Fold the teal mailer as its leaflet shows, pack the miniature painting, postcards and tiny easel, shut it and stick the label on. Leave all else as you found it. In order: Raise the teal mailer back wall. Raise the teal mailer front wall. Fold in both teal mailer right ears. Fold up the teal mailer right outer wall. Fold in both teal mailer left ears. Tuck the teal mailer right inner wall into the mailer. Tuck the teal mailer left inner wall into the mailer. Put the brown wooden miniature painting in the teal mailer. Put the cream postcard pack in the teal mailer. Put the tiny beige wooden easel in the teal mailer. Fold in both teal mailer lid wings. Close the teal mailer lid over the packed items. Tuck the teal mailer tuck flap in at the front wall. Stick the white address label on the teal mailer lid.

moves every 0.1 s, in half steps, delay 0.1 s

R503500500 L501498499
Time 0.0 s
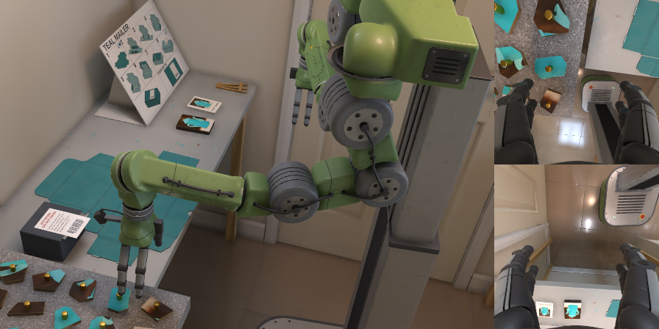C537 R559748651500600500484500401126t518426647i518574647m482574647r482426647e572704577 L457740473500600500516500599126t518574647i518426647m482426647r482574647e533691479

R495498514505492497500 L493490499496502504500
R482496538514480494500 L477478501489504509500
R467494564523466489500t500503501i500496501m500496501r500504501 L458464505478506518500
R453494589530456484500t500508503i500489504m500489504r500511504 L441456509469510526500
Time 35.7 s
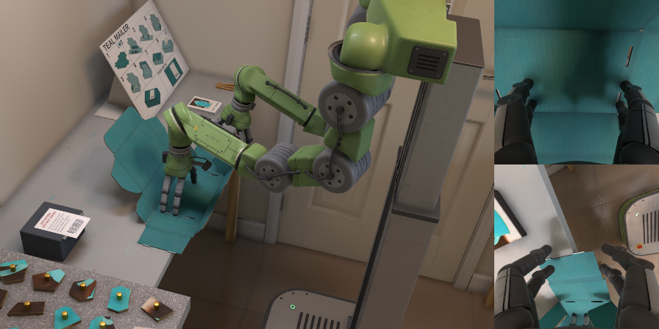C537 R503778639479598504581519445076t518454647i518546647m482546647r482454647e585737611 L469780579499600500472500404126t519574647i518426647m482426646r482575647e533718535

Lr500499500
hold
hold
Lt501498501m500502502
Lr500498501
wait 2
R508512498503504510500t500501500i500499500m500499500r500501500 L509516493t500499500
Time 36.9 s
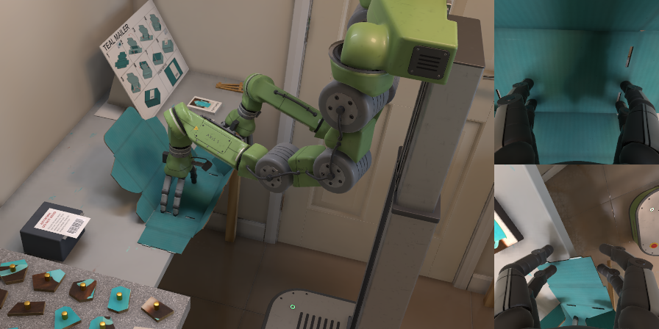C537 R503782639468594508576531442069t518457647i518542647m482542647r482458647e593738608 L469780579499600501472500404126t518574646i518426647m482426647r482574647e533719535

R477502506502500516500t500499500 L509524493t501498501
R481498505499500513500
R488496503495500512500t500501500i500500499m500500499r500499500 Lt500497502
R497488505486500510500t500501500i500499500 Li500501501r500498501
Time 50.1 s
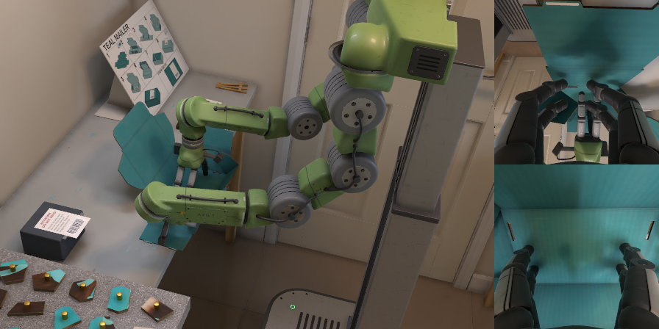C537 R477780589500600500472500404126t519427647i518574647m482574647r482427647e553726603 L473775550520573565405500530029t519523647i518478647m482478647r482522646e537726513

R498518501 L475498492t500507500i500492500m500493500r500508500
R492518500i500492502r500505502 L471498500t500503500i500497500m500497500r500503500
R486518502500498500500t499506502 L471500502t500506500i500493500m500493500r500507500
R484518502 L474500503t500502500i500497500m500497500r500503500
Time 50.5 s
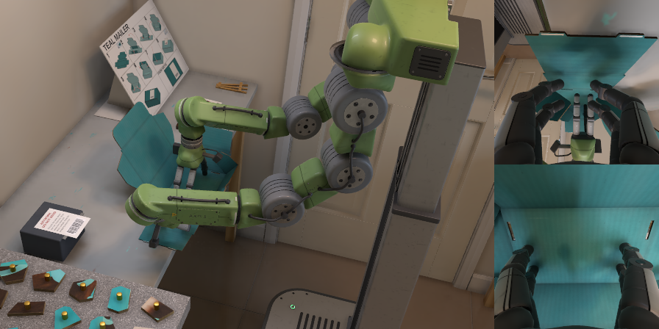C537 R476780589500600500472500404126t519426647i518574647m482574647r482427647e551725603 L468774547520574564405500530040t519528647i518472647m482472647r482528647e532725512

R483516505500498500500 L476500505t500507500i500492500m500492500r500508500
R483516505 L478500504t500502500i500497500m500498500r500502500
R481516505500498500500 L478500504t500507500i500493500m500493500r500507500
R479516506t499505501r500504501 L477500506t500502500i500498500m500497500r500503500
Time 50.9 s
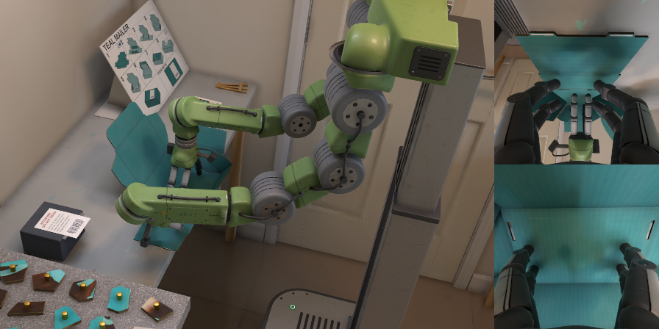C537 R472780589500600500473500404126t519427647i518574647m482574647r482427647e548724602 L463774547520574564405500530051t519534647i518466647m482467647r482533647e526723512

R481516505499498498500m500500499 L475500509498502501500t500508500i500493500m500492500r500510500
R483516505 L477502508t500502500i500498500m500498500r500507500
R484516502500498500500t499504502 L477502508t500507500i500493500m500493500r500515501
R486516502r500504502 L480504510500500500500t500502500i500497500m500498500r500513501
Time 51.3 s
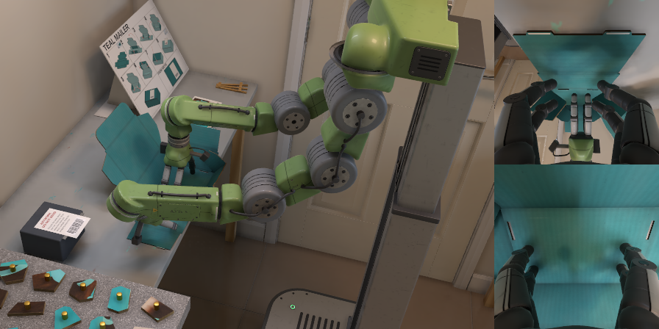C537 R467780590500600500474500403126t519427646i518574647m482574646r482426647e542721602 L457774549521574564405500531062t519539647i518461647m482461647r482534646e520721512

R488516503500496500500 L482504509t500507500i500492500m500493500r500520501
R490516503m500501500 L484504509t500501500i500498500m500498500r500518501
R495516504 L490506509t500506500i500493500m500493500r500525500
R499518502i500494502m500501501 L496506507t500510500i500490500m500489500r500531498
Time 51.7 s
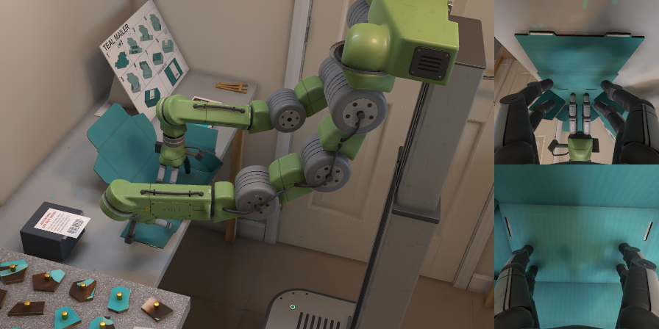C537 R464780590500600500475500403126t519426647i518572647m482574646r482426647e540720602 L454774549521574564405499531073t519545647i518456647m482456647r482538646e517720512

R502520501t498504502i500495502m500500501 L500506508498502499500t500516500i500484500m500484500r500539496
R504522501t498504501 Lt500517500i500482500m500482500r500544492
Rt498504501i500496501m500499500 Lt500518499i500482499m500482499r500543488
Ri500497501m500499500 Lt500513500i500485499m500485499r500525490
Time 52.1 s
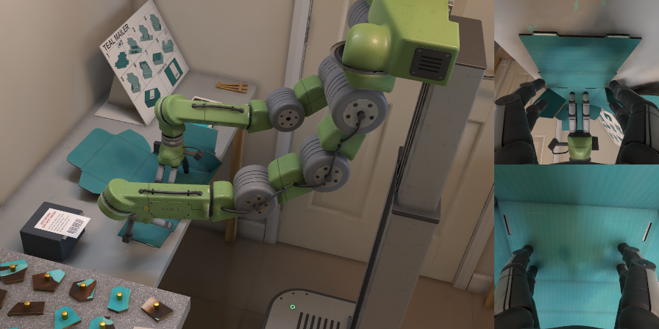C537 R463780590499600500475499403126t519426647i518571647m482575647r482426647e539719602 L453774549520574564405498531103t519560647i518441647m482441647r482572644e517720512

Ri500497501 Lt500508500r500501501
R507522502m500498500 Lt500504500r500483510
Rt498503501i500498501r500505501 Lr500479511
Ri500498502m500498501 Lt500505497i500495498m500496498r500490504
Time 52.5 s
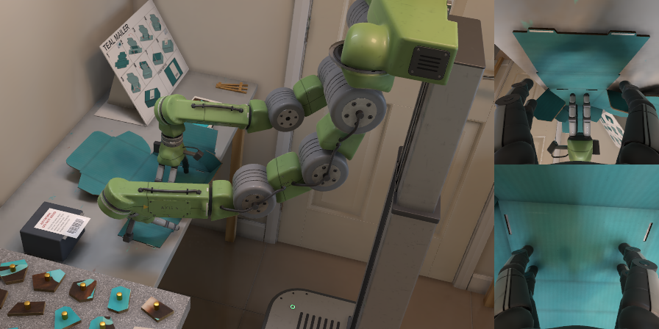C537 R463780590500600500475500403126t519426647i518572647m482575646r482426647e539719602 L453775550521574563405500532126t519574647i518426646m482426646r482588640e516719513

Rm500498501 L500502500t500514492i500486493m500486493r500507495
Ri500499501 Lt500521485i500478486m500477486r500521487
Lt500521484i500477485m500477485r500523485
Rm500498501 Lt500514488i500484488m500484488
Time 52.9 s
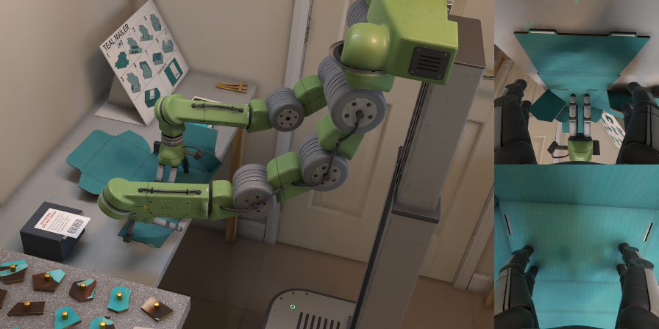C537 R463780590500600500475500403126t518426647i518572648m482574646r482427646e539719602 L453775550521574563405500532126t519587639i518414640m482414640r482586640e516719513

Rr500504502
Ri500500501 Li500497497r500503497
Ri500501500r500504502
Rm500498501 L498502501
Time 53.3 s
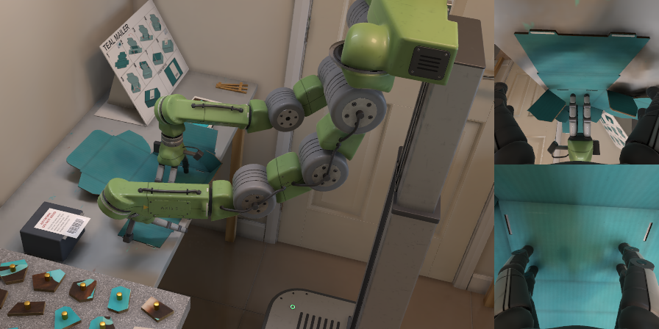C537 R463780590500600500475500403126t518426646i518572648m482574646r482426647e539719602 L453775550521574563405500532126t519601627i518399629m482398629r482601629e516719513

L493510504496504501500
Rt498503502i500501499 L487520506490508501500
L484526511488510501500
Rt498504502 L484528517486512502500
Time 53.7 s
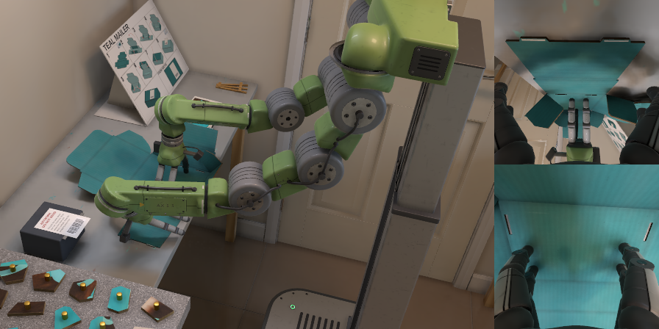C537 R463780590500600500475500403126t518426647i518573647m482574647r482426647e539719602 L452778551523577559407501536126t519601627i518399629m482398629r482601630e514719514

Ri500502499 L491518521490508501500
Rr500503502 L503506524
Rt499503501 L508502523
L507498519
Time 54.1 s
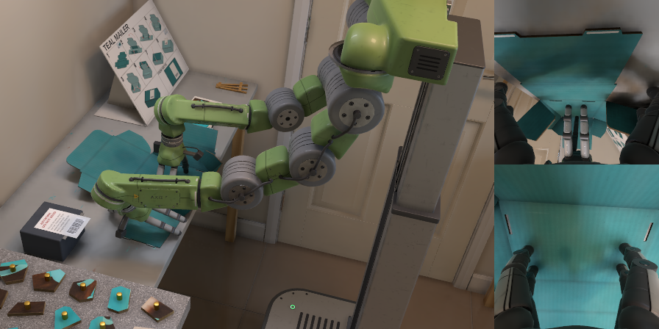C537 R463780590500600500475500403126t518426647i518573647m482574647r482426647e539719602 L451781555526580554408503540126t519601627i518399629m482398629r482601630e510717517

Ri500502500r500503501 L508492508504500499500
Rt499502501m500497501 L513486501510500497500
Ri500503500 L516484498512500497500
Rt499502500i500503499 L518486497512500497500r500503498
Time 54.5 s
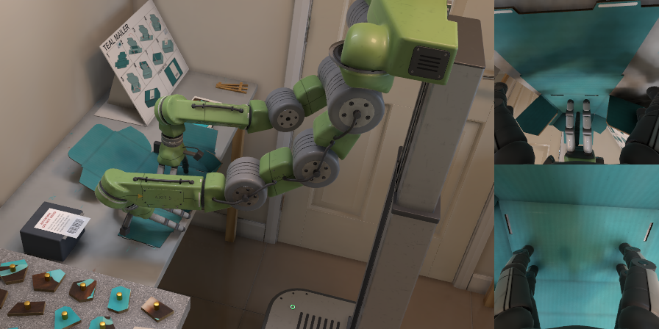C537 R463780590500600500475500403126t518426647i518573647m482574647r482426647e539719602 L453779557526578557408502540126t519601627i518399629m482398629r482601630e512718517

L520488497513500494500
Rt499501500 L522488496511500495500
Rr500503501 L523490494
Ri500503499 L525492493504500499500
